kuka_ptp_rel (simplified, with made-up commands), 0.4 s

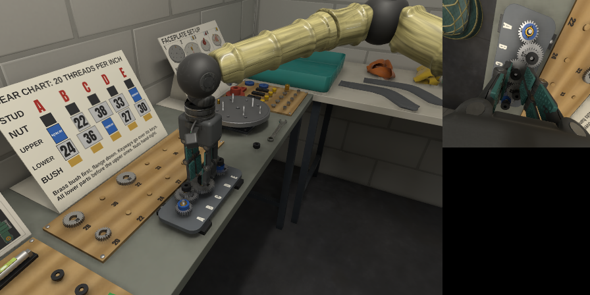R joints 104 31 75 100 -80 -80 -33, 741 -32 79, 0 0 -100, 98 18 0, 27. Torso joints 566. Camera 356 401 509, 51 -67 -53, -79 -61 1

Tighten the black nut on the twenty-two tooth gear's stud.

PTP_REL {A1 -0.35, A2 0.09, A3 -0.42, A4 0.15, A5 -0.35, A6 0.76, A7 -0.25}
GRIP(0.3)
